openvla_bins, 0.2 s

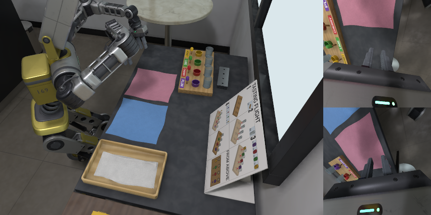R -188 -252 1275, 28 75 60, -86 -8 50, 24. L -110 -371 1386, 28 75 60, -86 -8 51, 22. Base. Camera 1665, 1 -68 -73

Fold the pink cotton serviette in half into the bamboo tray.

138 139 120 131 120 131 61 135 137 122 131 120 130 59 128 128 128
